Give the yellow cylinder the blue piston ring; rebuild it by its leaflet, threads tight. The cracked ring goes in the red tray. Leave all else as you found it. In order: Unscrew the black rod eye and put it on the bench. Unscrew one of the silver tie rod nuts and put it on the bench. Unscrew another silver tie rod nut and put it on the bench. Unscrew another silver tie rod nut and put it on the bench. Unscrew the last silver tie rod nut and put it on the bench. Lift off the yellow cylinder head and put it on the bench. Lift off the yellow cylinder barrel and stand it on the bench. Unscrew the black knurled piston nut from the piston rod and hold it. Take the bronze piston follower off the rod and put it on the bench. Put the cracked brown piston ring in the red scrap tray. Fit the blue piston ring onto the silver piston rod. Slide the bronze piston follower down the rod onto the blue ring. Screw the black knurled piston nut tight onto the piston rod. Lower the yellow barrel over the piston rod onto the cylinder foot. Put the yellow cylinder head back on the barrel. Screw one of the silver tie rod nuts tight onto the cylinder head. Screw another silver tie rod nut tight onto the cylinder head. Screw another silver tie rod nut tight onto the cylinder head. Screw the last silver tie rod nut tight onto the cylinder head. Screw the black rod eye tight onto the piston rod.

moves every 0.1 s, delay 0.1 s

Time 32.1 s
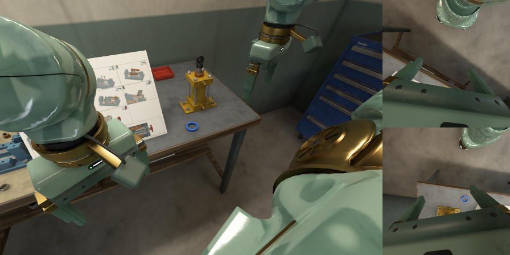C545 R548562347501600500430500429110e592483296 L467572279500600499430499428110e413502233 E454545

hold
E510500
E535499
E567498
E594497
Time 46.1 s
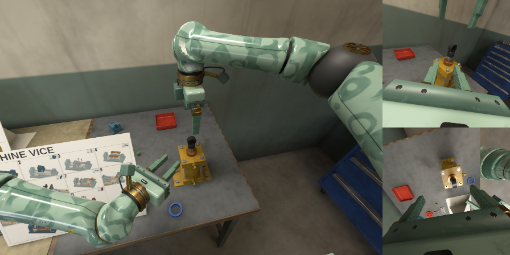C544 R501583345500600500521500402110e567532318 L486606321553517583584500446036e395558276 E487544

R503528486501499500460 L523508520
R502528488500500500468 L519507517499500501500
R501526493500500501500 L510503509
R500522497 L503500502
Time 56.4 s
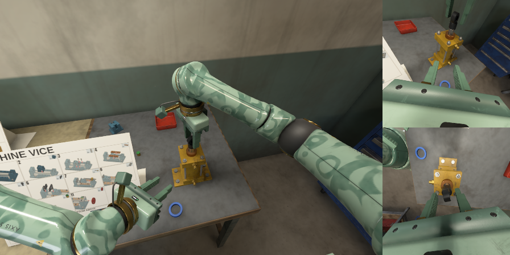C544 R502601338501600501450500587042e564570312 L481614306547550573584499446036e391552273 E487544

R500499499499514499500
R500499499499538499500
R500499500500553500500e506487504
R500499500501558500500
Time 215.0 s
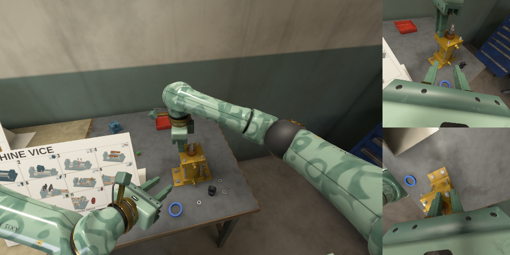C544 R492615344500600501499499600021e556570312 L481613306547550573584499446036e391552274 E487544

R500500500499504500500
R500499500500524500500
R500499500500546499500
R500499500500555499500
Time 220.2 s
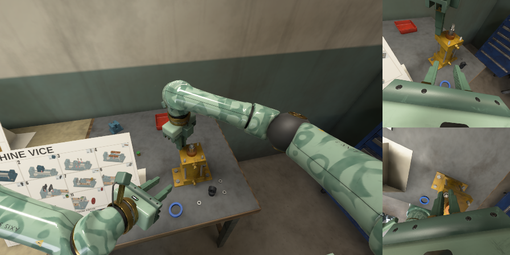C544 R492614344500600501556499583012e557566313 L481613305547550573584499446036e391552273 E487544

R501501496499448500500
R502501496499468500500
hold
hold
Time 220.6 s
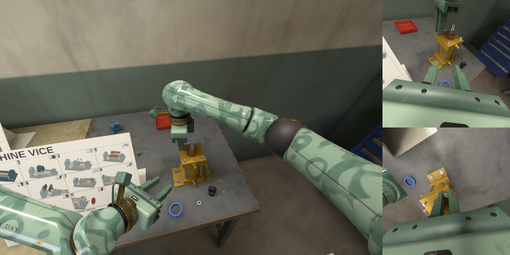C544 R492614344500600502499498600012e557570312 L481613305547550573584499446036e391552273 E487544

hold
R502501496499500499510
R502501496499500499509
R501501497499500500500
hold
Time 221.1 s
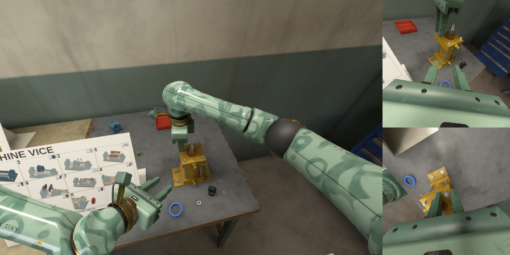C544 R492615344500600501498499600021e557570312 L481613306547550573584499446036e391552273 E487544

R500500500500513500500
R500499500500537499500
R500499500500552499500e500494502
R500499500500556499500
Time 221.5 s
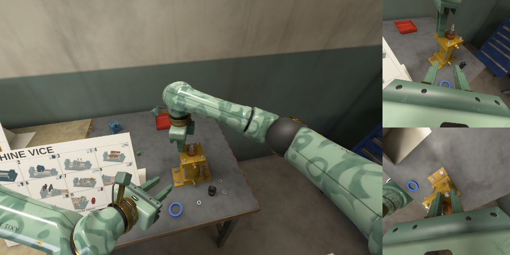C544 R492615344500600501525499597021e557569313 L481613306547550573584499446036e391552273 E487544

R500500500500557500500
R501499500501557500500
R501499499500555499500
R500499499500556499500
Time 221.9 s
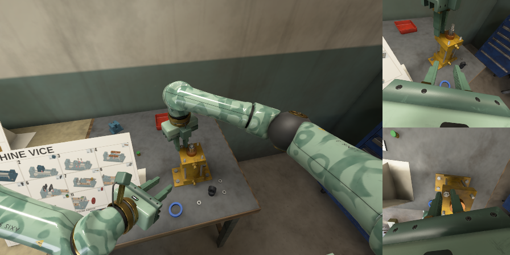C544 R492615344500600500590500544021e558565314 L481613306547550573584499446036e391552273 E487544

R500499500500556499500
R500499500500557500500
R500500500500556500500
R500499500500557499500
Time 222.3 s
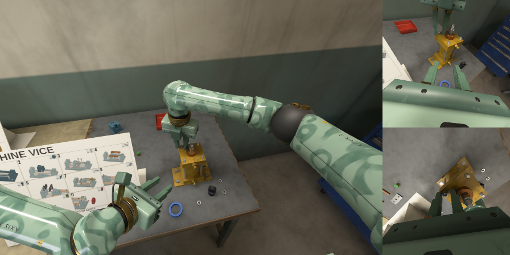C544 R492615344500600500592500460021e558561315 L481613306547550573584499446036e391552273 E487544

R500499500500556499500
R500499499501557500500
R500499499500556500500
R500499500500556500500
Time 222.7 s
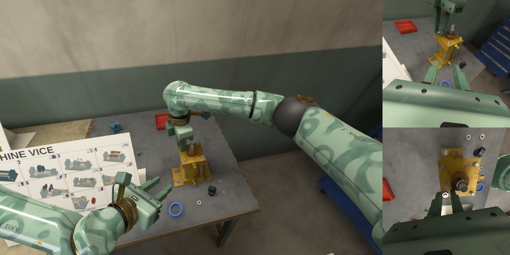C544 R492615344500600500527500404021e559557317 L481613306547550573584499446036e391552273 E487544

R500499500500556499500
R500499500500557499500
R500499500500556500500
R500499500500556500500
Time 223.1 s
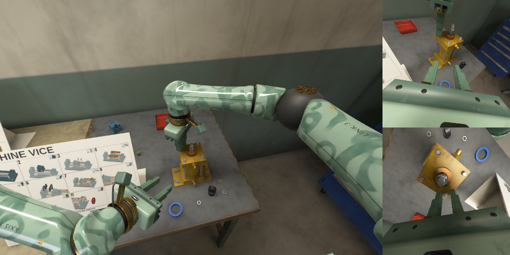C544 R492615344500600500444500417021e558552317 L481613306547550573584499446036e391552273 E487544

R500499500500556500500
R500499500500557500500
R500499499500556500500
R500499500501556500500
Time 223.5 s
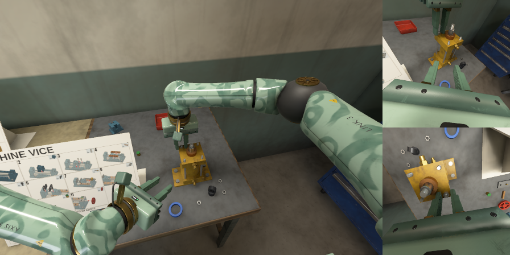C544 R492615344500600500400500501021e558546318 L481613306547550573584499446036e391552273 E487544

R500500500500544500486
R500499499500520500500
hold
hold
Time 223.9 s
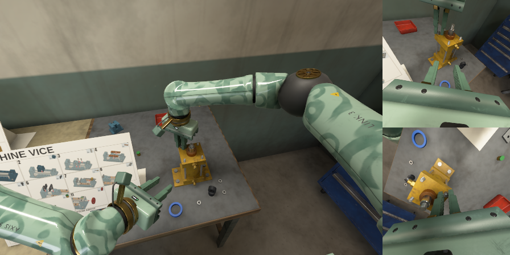C544 R492615344500600500413500549012e557543318 L481613306547550573584499446036e391552273 E487544

R500499499500487500500
R500499499500464500500
R500499499500448501504
R500499499499443500500
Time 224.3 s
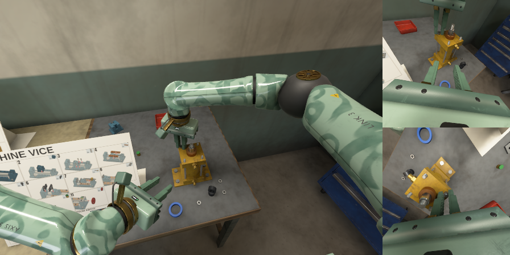C544 R492615344500600501403500525012e557545318 L481613306547550573584499446036e391552273 E487544

R500499499499444500500
R500500499500444500500
R500500498500445501500
R500500498499443501500
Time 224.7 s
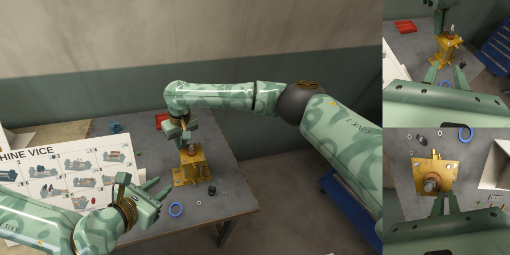C544 R492615344500600500418500442012e558550318 L481613306547550573584499446036e391552273 E487544

R500500498499444500500
R500500498500443500500
R500500498500444500500
R500500497499443500500
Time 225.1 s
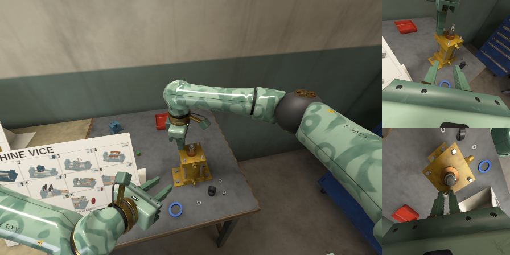C544 R492615344500600500492500400012e559555317 L481613306547550573584499446036e391552273 E487544

R500500497499443500500
R500500497499444500500
R500500497499443500500
R500500497499443501500
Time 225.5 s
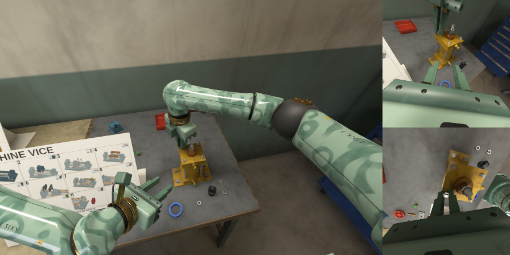C544 R492615344500600500571500430012e558559316 L481613305547550573584499446036e391552273 E487544

R500500496499443501500
R501500496499443500500
R501500496499444500500
R501501496499444500500
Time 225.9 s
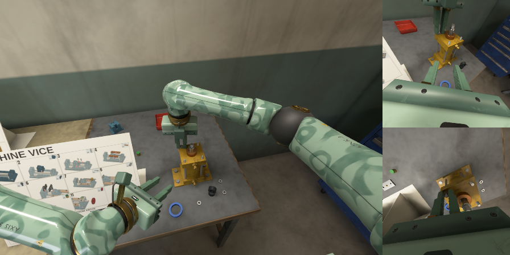C544 R492614344500600501600500510012e558563314 L481613305547550573584499446036e391552273 E487544

R501501496499444500500
R501501496499444500500
R501501496499444500500
R501501496499444500500
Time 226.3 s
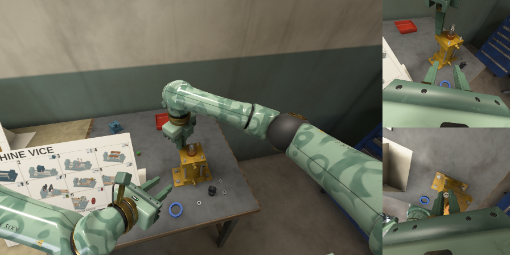C544 R492614344500600501557499582012e557567313 L481613305547550573584499446036e391552273 E487544

R501501496499457500500
R501501496499479500500
hold
hold
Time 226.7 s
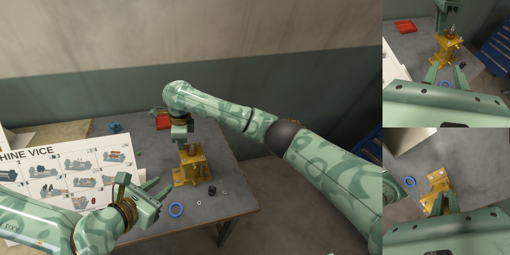C544 R492614344500600502498498600012e556570312 L481613305547550573584499446036e391552273 E487544

R501501496499500500510
R502501496499500500509
hold
hold
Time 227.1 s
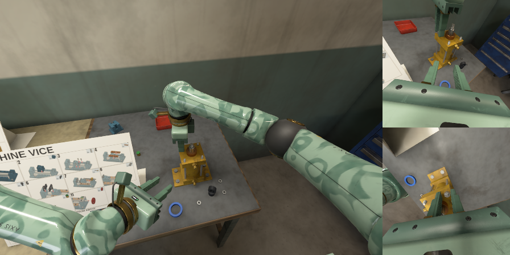C544 R492615344499600501498499600021e557570312 L481613306547550573584499446036e391552273 E487544

R499500500499505499500
R499499500500525499500
R500499500500545499500
R501499500500554500500
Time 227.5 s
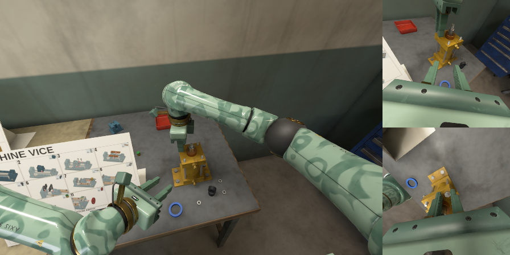C544 R492615344500600501515499599021e556569313 L481613306547550573584499446036e391552273 E487544

R501500500501557500500e502494502
R500499500501557499500
R500499499500556499500
R500499499500556500500
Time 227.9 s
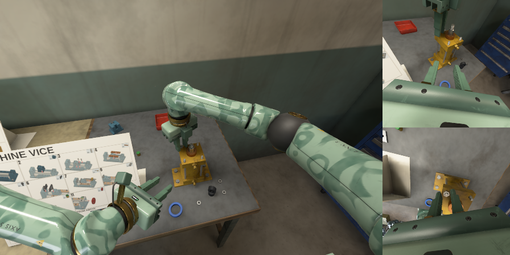C544 R492615344500600501585499553021e557566314 L481614306547550573584499446036e391552273 E487544

R500499500500557500500
R500499500500557500500
R500499500500557499500
R500500500500557499500
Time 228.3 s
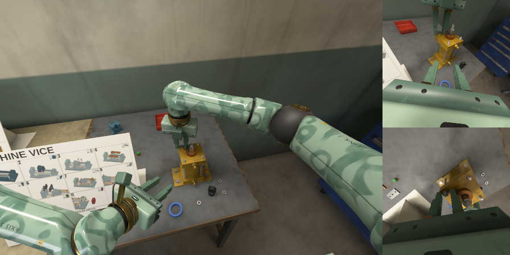C544 R492615344500600500595500470021e558562315 L481614306547550573584499446036e391552273 E487544

R500499500500556500500
R500499500500555500500
R500499499500556499500
R500499499500557499500
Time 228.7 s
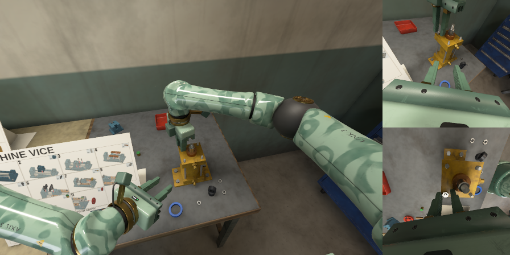C544 R492615344500600500539500408021e558557316 L481614306547550573584499446036e391552273 E487544

R500499500500557500500
R500499500500557500500
R501499500500557500500
R500499500500556500500
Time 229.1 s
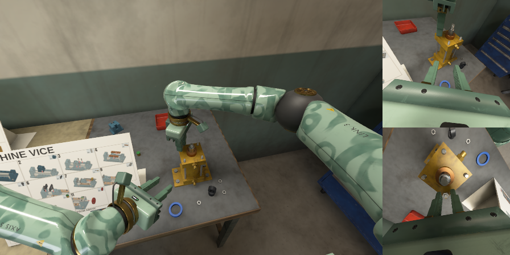C544 R492615344500600500453499412021e558553317 L481614306547550573584499446036e391552273 E487544

R500499500500557500500
R500499500500556500500
R500499499500556500500
R500499499500556500500
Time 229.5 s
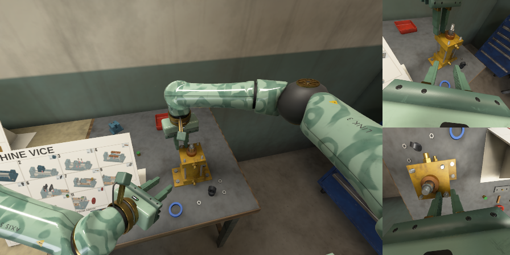C544 R492615344499600500402499479021e558548318 L481614306547550573584499446036e391552273 E487544

R500499500500553500486
R500500500500532500500
R501500500500511500500
hold
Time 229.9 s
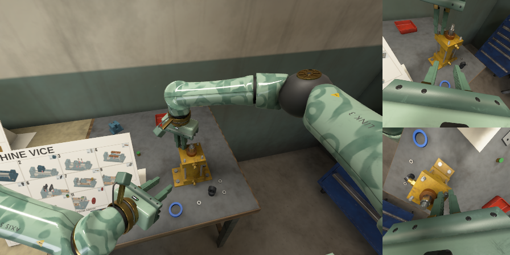C544 R492615344499600500412499548012e558544318 L481614306547550573584499446036e391552273 E487544

R501499500500496500500
R501500499500475500504
R501500499500454500500
R500500499500446500500
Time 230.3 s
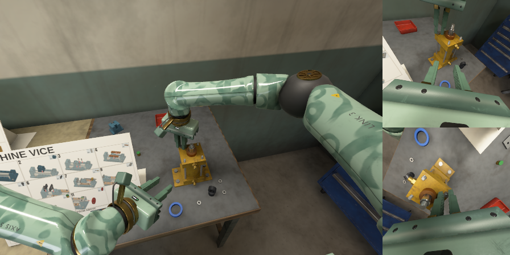C544 R492615344499600500406499534012e558545318 L481614306547550573584499446036e391552273 E487544

R500500499500443500500
R500500499500444500500
R500500499500444500500
R500500499500443500500
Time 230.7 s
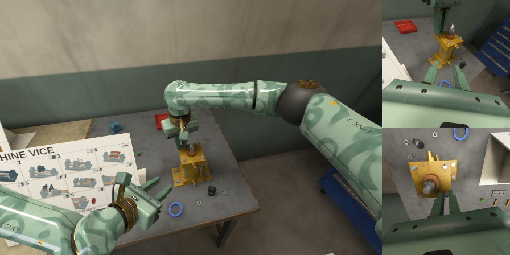C544 R492615344499600500413499451012e559550318 L481614306547550573584499446036e391552273 E487544

R500500499500444500500
R500500498499444500500
R500500498499443500500
R500500498499444500500
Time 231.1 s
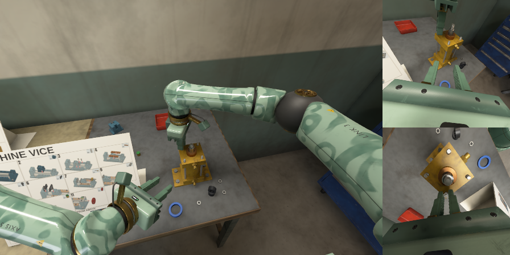C544 R492615344500600500482500402012e559555317 L481614306547550573584499446036e391552273 E487544

R500500497500443501500
R500500497500444501500
R500500497499444500500
R500500496499443500500
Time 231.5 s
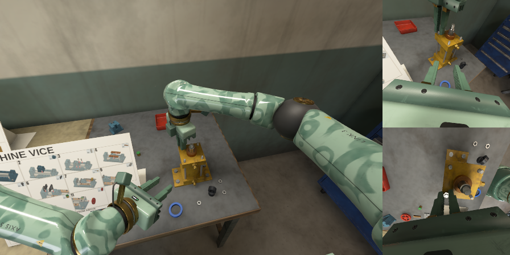C544 R492615344500600501563501422012e559559316 L481614306547550573584499446036e391552273 E487544

R500501496499443500500
R500501496499444500500
R500501496499444500500
R501501496499443500500
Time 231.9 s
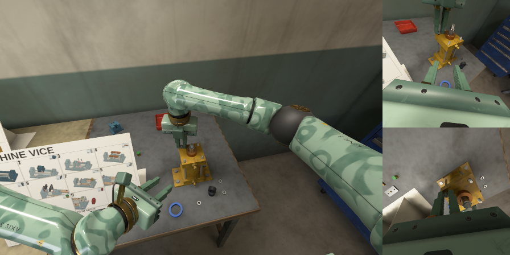C544 R492614344500600501600500498012e558563315 L481614306547550573584499446036e391552273 E487544

R501501496499443500500
R501501496499444500500
R501501496499443500500
R502501496498443500500
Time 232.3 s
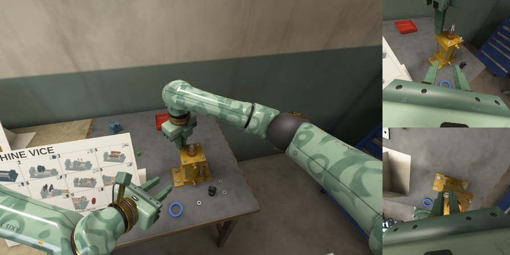C544 R492614344500600502566499575012e557567313 L481614306547550573584499446036e391552273 E487544

R502501496498447500500
R502501496499468500500
R502501496499489500500
hold
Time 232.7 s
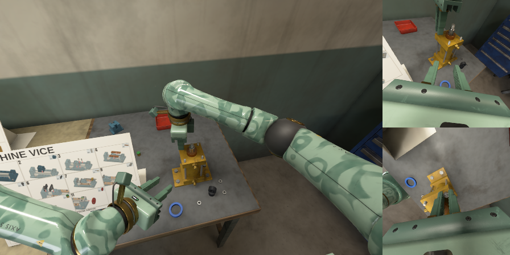C544 R492614344499600502499498600012e556570312 L481614306547550573584499446036e391552273 E487544

hold
R502501496499500499510
R502501496499500499509
hold
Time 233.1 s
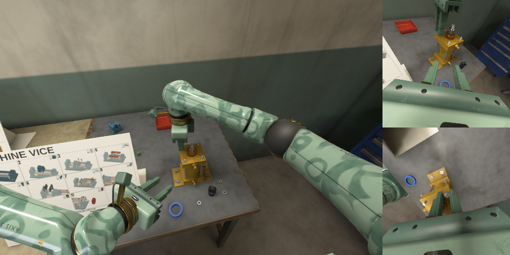C544 R492615344500600501498499600021e556570312 L481614306547550573584499446036e391552273 E487544

hold
R499500500500504500500
R499500500500524500500
R500499500500546500500
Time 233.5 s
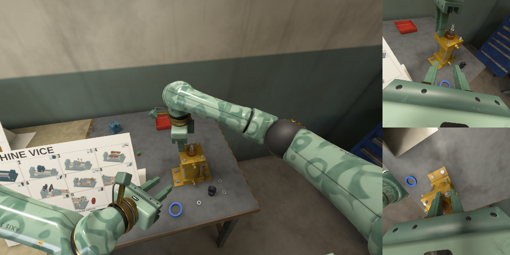C544 R492615344500600501515499599021e556569312 L481614306547550573584499446036e391552273 E487544

R501499500500555499500e501494503
R501499500500556499500
R500499500500557500500
R500499500500556500500
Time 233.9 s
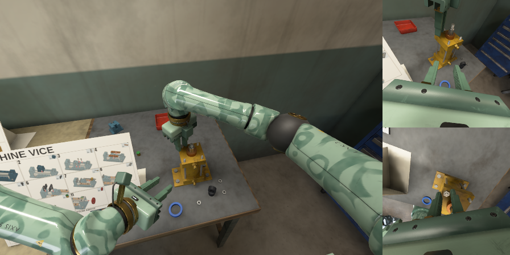C544 R492614344500600500578500562021e557567313 L481613306547550573584499446036e391552273 E487544

R500499499500556499500
R500499500500556499500
R500499500500557499500
R500499499500557499500
